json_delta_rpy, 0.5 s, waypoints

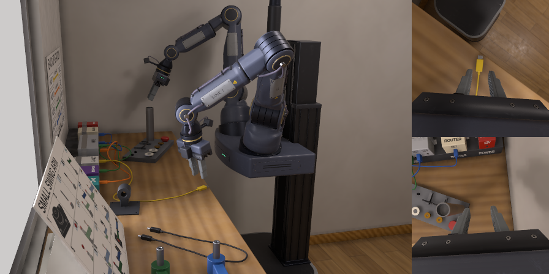R 416 -340 199, 44 -1 -90, -2 -100 0, 40. L 341 326 63, -22 -13 -97, -51 86 0, 31. Base. Camera 645 1603 548, -24 -93 -27, -97 24 1

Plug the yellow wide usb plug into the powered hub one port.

{"right": {"position": {"x": 0.0, "y": -0.3, "z": 0.2}}, "left": {"position": {"x": -5.7, "y": -7.1, "z": -50.5}, "rotation": {"roll": 0.0, "pitch": 0.1, "yaw": -0.5}}, "base": {"forward": -0.1, "left": 0.0, "turn_left": 0.0}}
